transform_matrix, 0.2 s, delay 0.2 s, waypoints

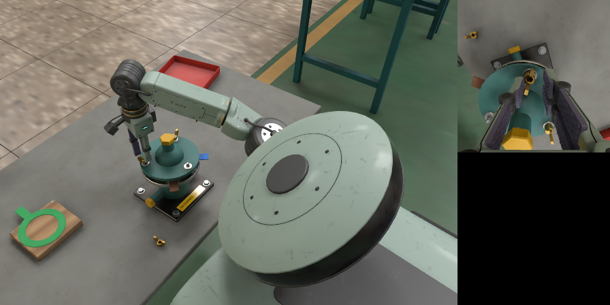R 706 -137 190, 0 0 -100, 98 -21 0, 27. Base. Camera -16 302 1004, 48 -52 -71, -74 -67 0
matrix: 0.210 0.978 0.002 0.706 0.978 -0.210 -0.004 -0.137 -0.004 0.003 -1.000 0.190; gripper: 0.027
base: 0.000 0.000 0.000

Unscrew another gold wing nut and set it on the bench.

matrix: 0.214 0.977 0.000 0.701 0.977 -0.214 -0.003 -0.132 -0.003 0.001 -1.000 0.191; gripper: 0.001
base: 0.000 0.001 0.000
